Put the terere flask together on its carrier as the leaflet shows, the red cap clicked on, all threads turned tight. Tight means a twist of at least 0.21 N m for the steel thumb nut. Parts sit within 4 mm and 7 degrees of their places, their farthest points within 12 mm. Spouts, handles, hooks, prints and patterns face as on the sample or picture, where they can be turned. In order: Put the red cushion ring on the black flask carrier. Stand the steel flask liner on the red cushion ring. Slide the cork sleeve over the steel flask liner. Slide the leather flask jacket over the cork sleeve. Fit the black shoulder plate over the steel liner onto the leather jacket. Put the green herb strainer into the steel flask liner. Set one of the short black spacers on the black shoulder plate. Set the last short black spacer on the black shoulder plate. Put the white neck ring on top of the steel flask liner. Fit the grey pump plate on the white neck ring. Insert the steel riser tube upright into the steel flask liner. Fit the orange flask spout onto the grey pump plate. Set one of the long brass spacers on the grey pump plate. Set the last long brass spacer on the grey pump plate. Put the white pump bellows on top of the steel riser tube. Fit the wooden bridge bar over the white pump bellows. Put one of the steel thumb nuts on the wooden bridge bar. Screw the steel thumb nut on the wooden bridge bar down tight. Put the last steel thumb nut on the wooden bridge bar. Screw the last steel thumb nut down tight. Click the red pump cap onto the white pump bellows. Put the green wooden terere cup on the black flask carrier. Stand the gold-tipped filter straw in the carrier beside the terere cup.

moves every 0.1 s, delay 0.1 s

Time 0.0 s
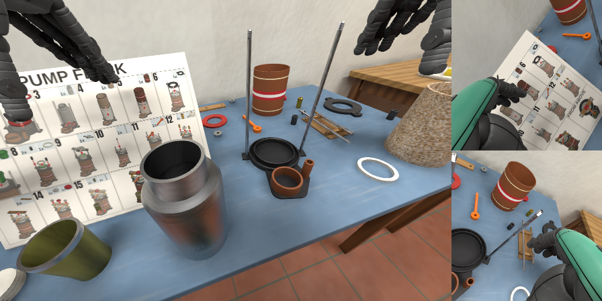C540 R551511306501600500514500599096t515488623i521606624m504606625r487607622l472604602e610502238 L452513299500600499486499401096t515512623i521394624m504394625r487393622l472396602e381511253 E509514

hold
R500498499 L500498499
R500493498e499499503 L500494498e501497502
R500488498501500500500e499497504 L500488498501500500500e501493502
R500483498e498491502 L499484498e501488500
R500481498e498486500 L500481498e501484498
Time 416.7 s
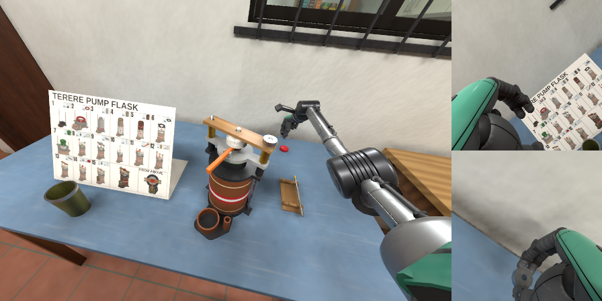C540 R584604414500600500517500598020t515528624i523564626m507563625r489543556l478542551e574557307 L386502277509594533472534410040t515481624i524426626m506426625r490459566l479461560e378531187 E481527

B501500467
B501501484
hold
hold
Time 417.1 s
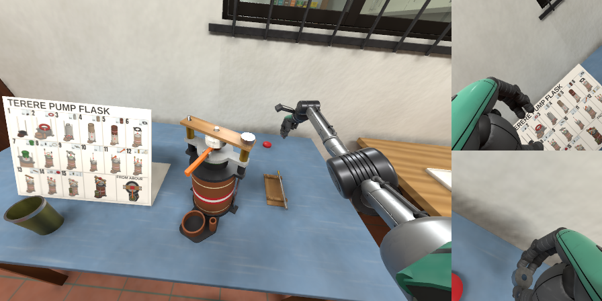C540 R584604414500600500517500598020t515528624i523564626m507563625r489543556l478542551e577557305 L386502277509594532472534410040t515481624i524426626m506426625r490459566l479461560e377531191 E481527

hold
hold
R497489497500495500500
R492476493500489500500
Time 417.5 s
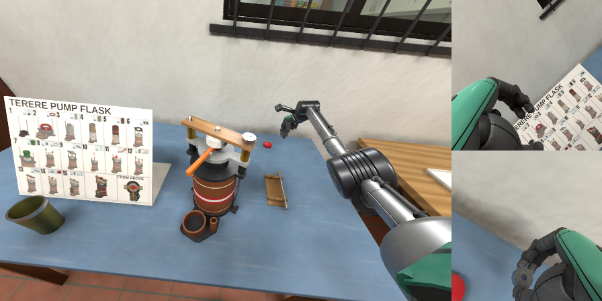C540 R584604414500600500517500599020t515528624i523564626m507563625r489543556l478542551e577558305 L386502277509594533472534410040t515481624i524426626m506426625r490459566l479461560e377531191 E481527

R487459489500482500500
R483448485500476501500
R480440483500473501500
R480439483500471501500
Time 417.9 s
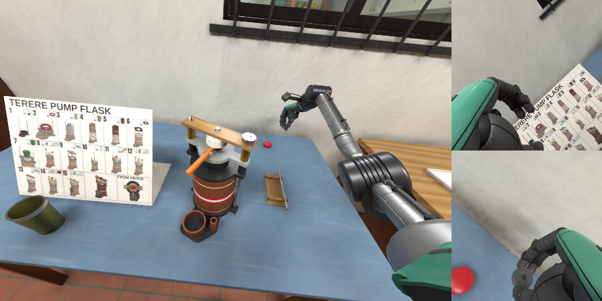C540 R578586409501600500489500599020t515528624i523564626m507563625r489543556l478542551e582558303 L386502277510594533472534410040t515481624i524426626m506426625r490459566l479461560e377531191 E481527

R479438483499471501500
R479438483499471501500
R479437483499471501500
R478438482500471501500
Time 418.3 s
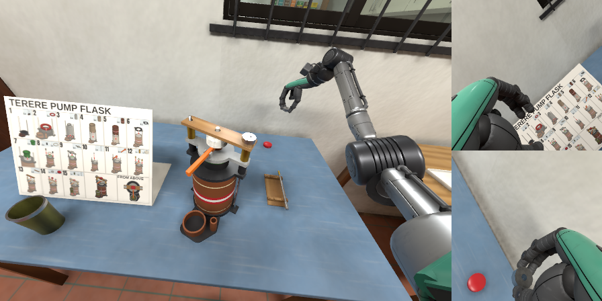C540 R570561402500600500450500586020t515528624i523564626m507563625r489543556l478542551e582548306 L386502277509594533472534410040t515481624i524426626m506426625r490459566l479461560e377531191 E481527

R475440479500470501500t505528489
R470446476499469501500
R463457470499468500500
R455471464500468500500
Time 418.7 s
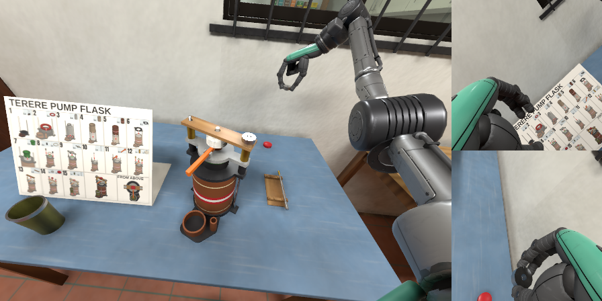C540 R558537393499600499417500556020t516528624i523564626m507562625r489543556l478542551e575529309 L386502277509594533472534410040t515481624i524426626m506426625r490459566l479461560e377531191 E481527

R451486461500469501500
R449495460499471501500e491519504
R448499460499472500500e494516502
R448500459499472500500e497510501
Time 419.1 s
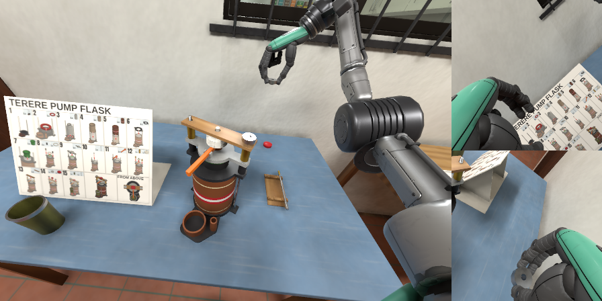C540 R537531376500600500401500515020t517528624i523564626m507562625r489543556l478542551e569531310 L386502277509594532472534410040t515481624i524426626m506426625r490459566l479461560e377531191 E481527

R447501458498472501500t502529490e495505501
R447501458498472501500e491501502
R447501459498472500500e486497502
R447501459499472500500e481495503
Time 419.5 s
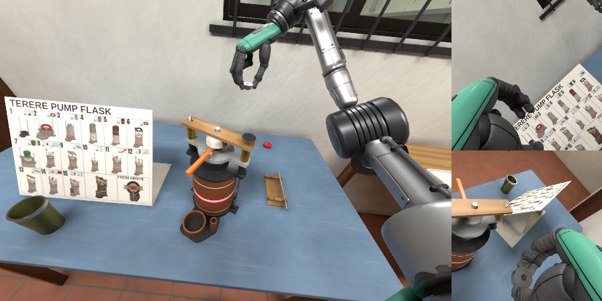C540 R516531359501600499403501474021t516528624i523564626m507562625r489543556l478542551e567534311 L386502277509594533472534410040t515481624i524426626m506426625r490459566l479461560e377531190 E481527

R446500459499472500500e477494501
R446501458499472500500e472491501
R448502459498472500500e469490499
R452505462498475500500e468491499
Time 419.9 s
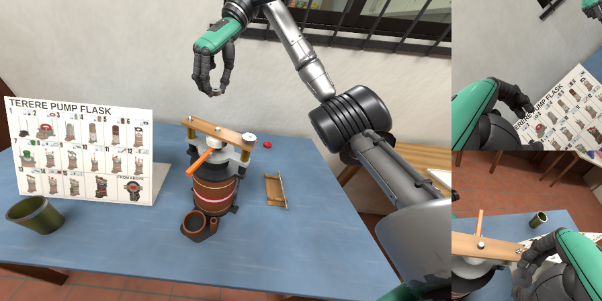C540 R494532342502600499422501437021t516528624i523564626m507562625r489543556l478542551e557531312 L386502277509594533472534410040t515481624i524426626m506426625r490459566l479461560e378531191 E481527

R467513474499483500500e483498499
R483519487500491501500e499503500
R495515496t501529489i498484495m499488495
hold
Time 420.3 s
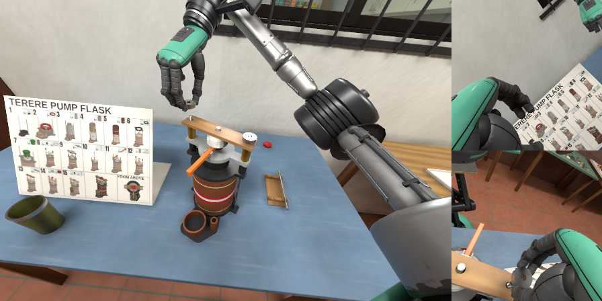C540 R482537333503600499438501421021t516528624i523564626m506562625r489543556l478542551e550529312 L386502277510594533472534410040t515481624i524426626m506426625r490459566l479461560e378531191 E481527

hold
hold
hold
hold
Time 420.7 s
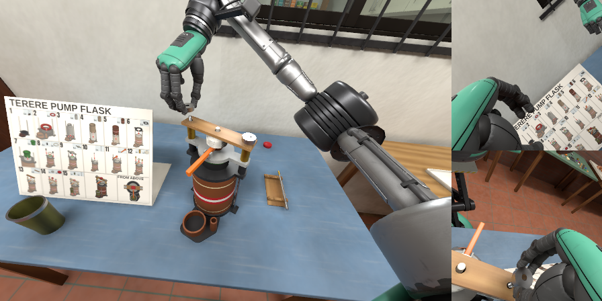C540 R481538333502600499438500422020t514528624i524563626m506563625r489543556l478542551e550529312 L386502277510594533472534410040t515481624i524426626m506426625r490459566l479461560e378531191 E481527

R502505502500500501500e506500500
R503511503e511501500
R503512502e510503500
R501510501
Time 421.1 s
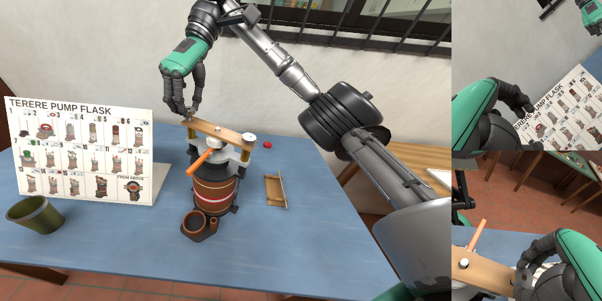C540 R482541334501600499438500422020t514528624i524563626m506563625r489543556l478542551e552529312 L386502277510594533472534410040t515481624i524426626m506426625r490459566l479461560e378531191 E481527

R500505500t505528489m500487494
hold
hold
hold
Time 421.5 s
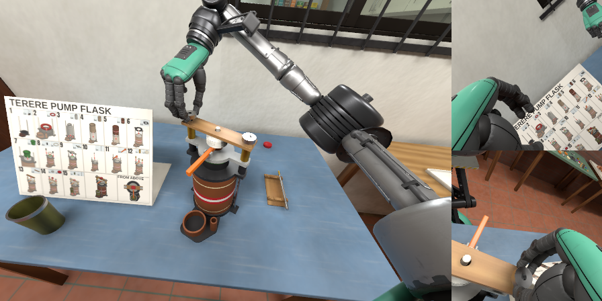C540 R482543334501600499438500422020t515528624i524564626m507563625r489543556l478542551e553531312 L386502277510594533472534410040t515481624i524426626m506426625r490459566l479461560e378531191 E481527

hold
R501502500499500500500
R500503500
R500503501499500500500
hold
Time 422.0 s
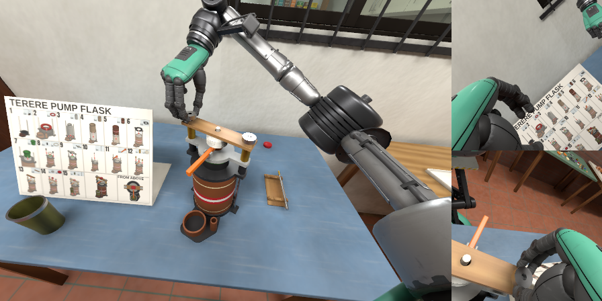C540 R482543334501600498438499422020t515528624i524564626m507563625r489543556l478542551e553531312 L386502277510594533472534410040t515481624i524426626m506426625r490459566l479461560e378531191 E481527

hold
hold
R501501500500511500500t503527490
R501501500500524500500t503525492i498484495m499488495
R502501500500537500500t503524492i498485495
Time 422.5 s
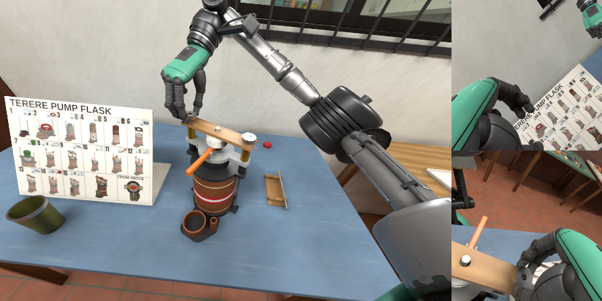C540 R482543334501600497434499425020t515528624i524564626m507563625r489543556l478542551e555532312 L386502277510594533472534410040t515481624i524426626m506426625r490459566l479461560e378531191 E481527

R502501500500546500500i498486495e546505495
R502501500500551500500t504523492m499489495
R502501499500552500500t505523493i497487496m499489496
R502501499500552500500
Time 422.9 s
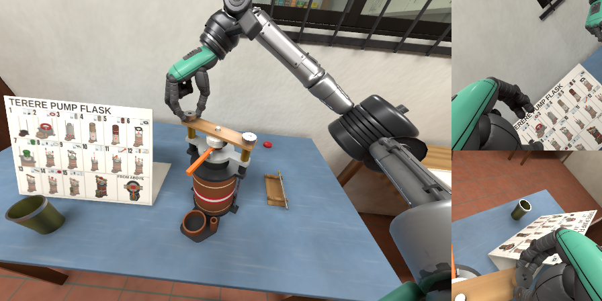C540 R482543334500600497403499477020t514528624i525563626m506563625r489543556l478542551e571533310 L386502277510594533472534410040t515481624i524426626m506426625r490459566l479461560e378531191 E481527

R501501499500552500500t506522493
R501501498500552500500e513484494
R501501498500552500500
R500501498500552500500
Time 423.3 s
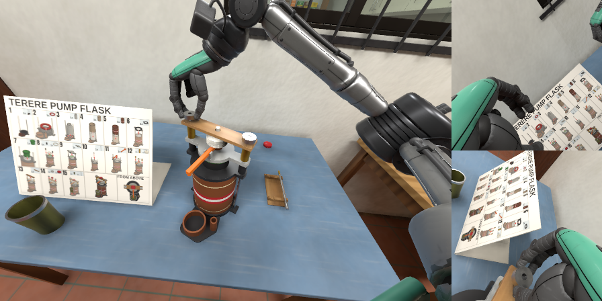C540 R482543334498600498413499549020t515528624i525564626m506563625r489543556l478542551e581529307 L386501277510594533472534410040t515481624i524426626m506426625r490459566l479461560e377531191 E481527

R500501497500553500500
R499501497501553500500e469478505
R499501497501550499500
R499501497500542499500e467476501
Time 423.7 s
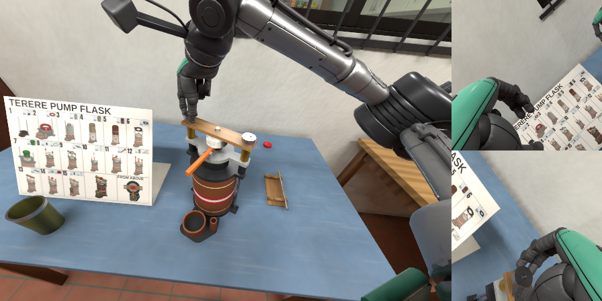C540 R482544333497600500471499596020t515529624i525564626m506563625r489543556l478542551e573522308 L386502277509594532472534410040t515481624i524426626m506426625r490459566l479461560e377531191 E481527

R498501498500532499500e475474498
R499500498500518499500
hold
Rt504521494i497485495
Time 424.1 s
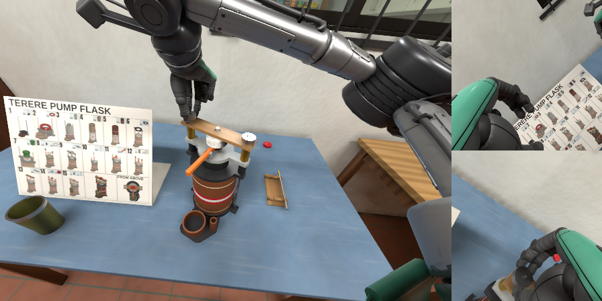C540 R482543333498600502517498599020t515529624i525564626m506563626r489543556l478542551e563513308 L386502277509594533472534410040t515481624i524426626m506426625r490459566l479461560e377531191 E481527

R499501498500500500500
hold
hold
R500500499t503516496i498489497m500492497e501495498
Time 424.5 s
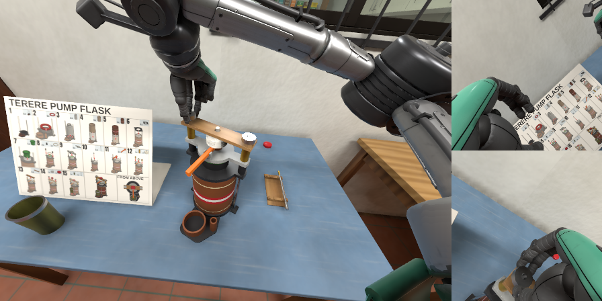C540 R482543333498600502518498598020t515528624i524564626m506563626r489543556l478542551e563513308 L386502277509594533472534410040t515481624i524426626m506426625r490459566l479461560e377531191 E481527

R500499500500498500500t501505499i499496499m500497499e504493497
R500499500500493500500t500499500i500501500m500501500e508492496
R500499500500487500500i500501500m500501500
R500498499499476499500t500499500i500502500m500502500
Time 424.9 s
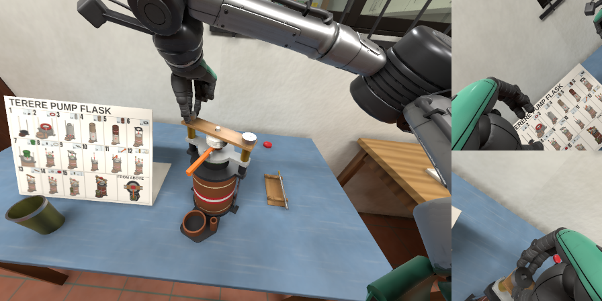C540 R483543334498600502511498599024t515526625i524566626m506564626r489543556l478542551e565511307 L386502277510594533472534410040t515481624i524426626m506426625r490459566l479461560e378531191 E481527

R500499499499465499500t500498500i500502500m500502500
R500499499499456499500t500495499i500506499m500506499r500499501l500499501
R500499499500453499500t500493500i499508499m500509499r501497503l500500503
R500499500500451499500t500496500i499505499m501508499r500499506l500499504
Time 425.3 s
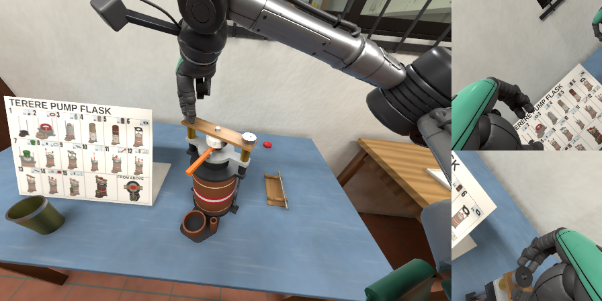C540 R482543333500600500459500591032t515523624i524570626m505569625r490542556l478541552e574515306 L386502277510594533472534410040t515481624i524426626m506426625r490459566l479461560e377531191 E481527

R500500500500451500500m501503500r500499504l501497504
R501500501500451500500r500500503l501498504
R501500501500451500500r500501504l501499503e502515502
R501500501499451500500m500499500r500500504
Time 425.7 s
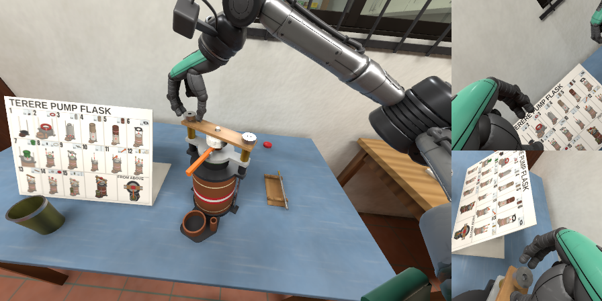C540 R483543333501600500410501543039t515520624i523574625m506574625r490540562l478539557e581524306 L386502277510594533472534410040t515481624i524426626m506426625r490459566l479461560e377531191 E481527

R500500501500451501500i500499500r500500502l500500502
R499501501500451501500r500500502
R500501501500451500500r500500501
R500501501500451500500e461496508
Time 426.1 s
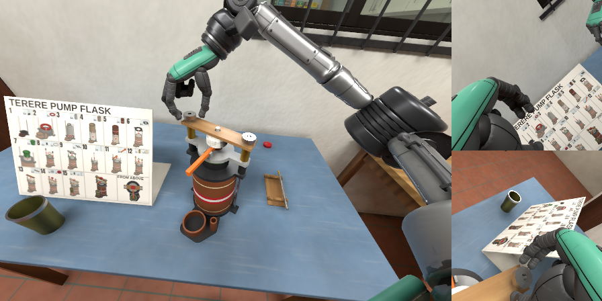C540 R482543333500600500404500473038t515520624i523573625m506574625r490540566l478539559e574529309 L386502277509594533472534410040t515481624i524426626m506426625r490459566l479461560e377531191 E481527

R499500501500452500500
R499499500501460500500
R499500499500470500500
R500500500500483500500
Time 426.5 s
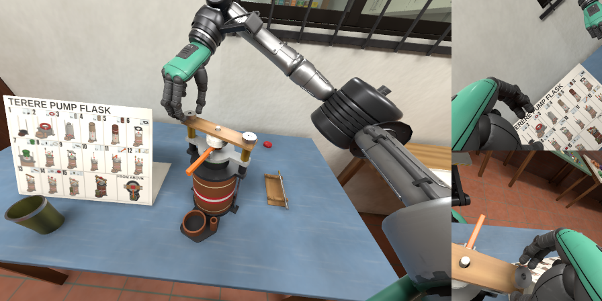C540 R482543334500600500438500422038t515520624i523573625m506574625r490540566l478539559e558527311 L386501277509594533472534410040t515481624i524426626m506426625r490459566l479461560e378531191 E481527

hold
R501500500
hold
Rt500503500i500498500m500498500
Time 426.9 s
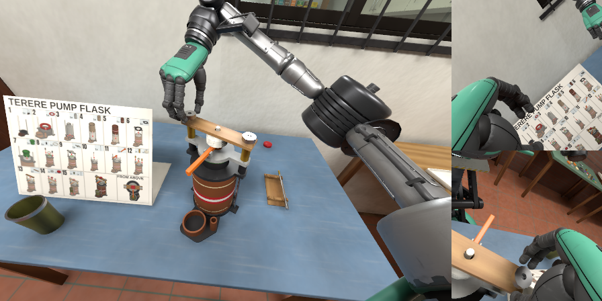C540 R482543334500600499446500416038t515520624i523573625m506574625r490540566l478539559e553527312 L386501277509594533472534410040t515481624i524426626m506426625r490459566l479461560e377531191 E481527

Rt500505500i500495500m500495500
Rt500505500
Rt500505500i500495500m500495500
Rt500504500i500495500m500495500
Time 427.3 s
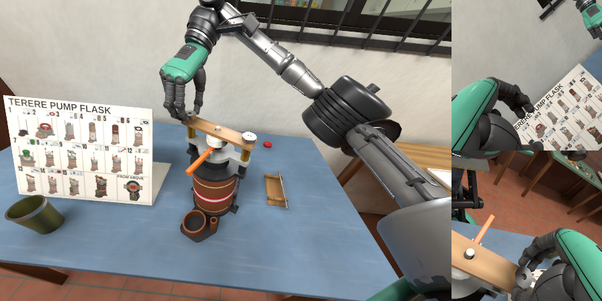C540 R482543334500600500446500416029t515525624i523568625m506569625r490540566l478539559e553527312 L386501277510594533472534410040t515481624i524426626m506426625r490459566l479461560e377531191 E481527

Rt500504500i500495500m500495500
Rt500501500i500499500m499500500
Rt500508498i500497499m500497499r500500499l501500499
Rt501517495i499493498m500493497r500500497l501500497
Rt502522493i499490497m500490496
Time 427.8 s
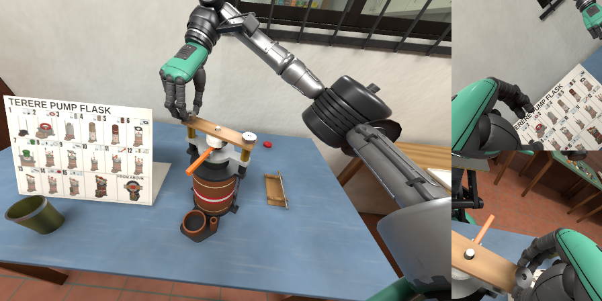C540 R482543334500600500446500416023t515528624i524566625m506566625r490540565l479539559e553527312 L386501277510594533472534410040t515481624i524426626m506426625r490459566l479461560e377531191 E481527

R500500500500501500500t502520493r500500497l501500497
R500500500501511500500t501521494i498489497m499489496r500500497e513498500
R500500500501523499500l501501498
R501500500500535500500r500500497l500500498
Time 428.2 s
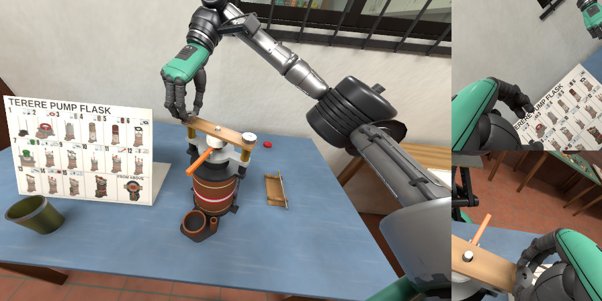C540 R482543334501600500437501422021t516529624i524565625m506566625r490540561l479539555e555527312 L386502277510594533472534410040t515481624i524426626m506426625r490459566l479461560e378531191 E481527

R501500500500545500500
R501500500500549500500t502521493r500501497l500500498e545499492
R501500499500550501500
R501500499500550501500
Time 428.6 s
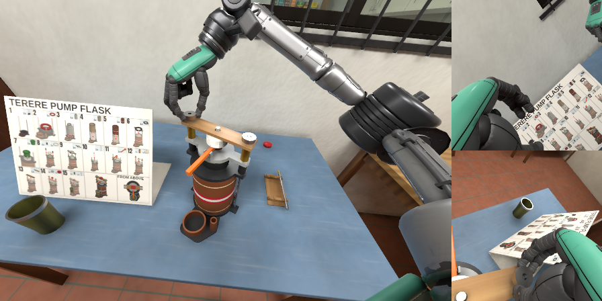C540 R483543334501600500403501475021t515529624i524565625m506565625r490541558l479540553e571528310 L386501277510594533472534410040t515481624i524426626m506426625r490459566l479461560e377531191 E481527

R501500499500550500500r500501498l500501499
R501500499500550500500e515482491
R500500499500550500500
R500500498501550500500r499501499l500501499
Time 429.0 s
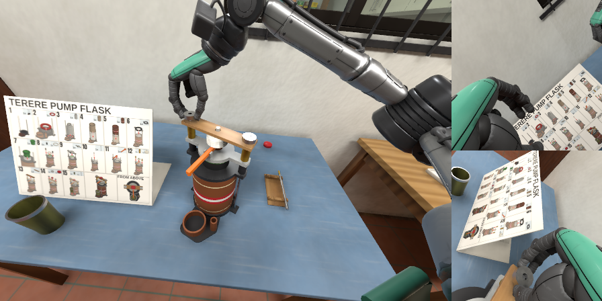C540 R483544333500600499411501546021t515529624i524565625m506566625r490542556l479541552e582523306 L386502277510594533472534410040t515481624i524426626m506426625r490459566l479461560e378531191 E481527

R500500498500551499500
R500500498500551499500e475477502
R499500498500551499500
R499500498500550499500
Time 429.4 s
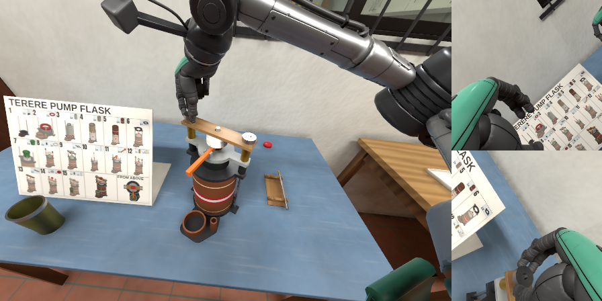C540 R483543333500600500464500593021t515530624i524565625m506566625r490542556l478541551e577515305 L386502277510594532472534410040t515481624i524426626m506426625r490459566l479461560e378531191 E481527

R499500498500549499500e459476499
R499500498500541499500e464471493
R499499498500531498500e472472490
R500499498500518499500
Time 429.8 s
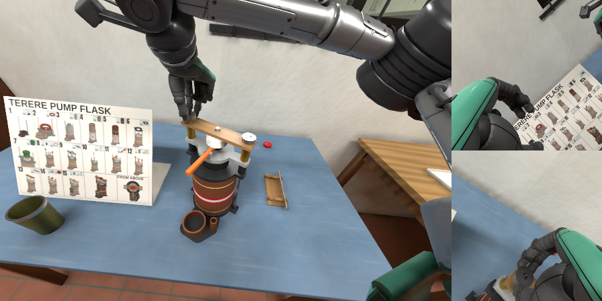C540 R482544333499600500527500596021t514530624i524565625m506566625r490542556l478542551e562505305 L386502277509594533472534410040t515481624i524426626m506426625r490459566l479461560e378531191 E481527

hold
hold
hold
R500499499t502515496i499491498m500491497e500495497
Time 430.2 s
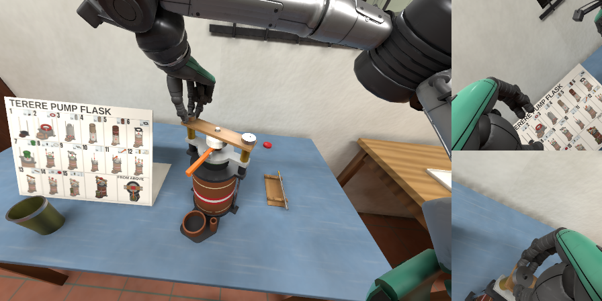C540 R482544333499600501537499593021t515530624i524565626m506566625r490542556l478542551e558502303 L386502277510594533472534410040t515481624i524426626m506426625r490459566l479461560e377531190 E481527

R501499500500498500500t501505499i500497499m500497499e503493496
R501499500500494500500t500499500i500501500m500501500e507492495
R501499500500487500500t500499500i500502500
R500499499500475500500t500499500i500502500m500502500
